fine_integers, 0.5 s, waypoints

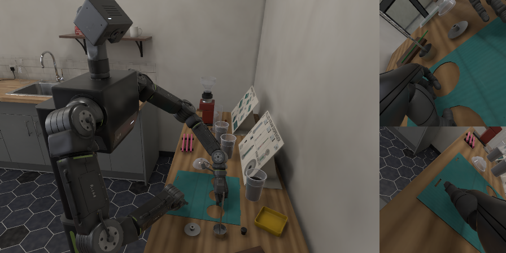R 301 2 22, 0 -9 -100, 0 100 -9, 24, tips 47 87 63, 22 119 83, 4 129 86, -15 121 82, -33 102 74. L 472 138 15, 0 -1 -100, -17 98 0, 22, tips 13 -15 90, 14 -64 91, 5 -36 63, -8 -34 55, -18 -33 50. Base. Camera 478 -726 808, -14 89 -43, 98 17 2
30089,151,2236,20,-31348,1433,2447,4652,8684,6281,2229,11903,8348,387,12878,8569,-1506,12142,8183,-3317,10177,7360,47236,13803,1483,2730,-31265,80,2230,1298,-1529,9035,1352,-6401,9100,494,-3637,6279,-834,-3415,5498,-1819,-3306,4994,0,0,0

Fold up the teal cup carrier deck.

30207,399,-861,19,-31391,1400,2475,4685,8677,6306,2257,12181,7961,415,12851,8584,-1510,12144,8179,-3382,10290,7166,47321,13780,-393,2724,-31264,73,2231,1306,-1531,8995,1353,-6414,9105,495,-3636,6219,-839,-3379,5540,-1801,-3311,4995,8,-24,1
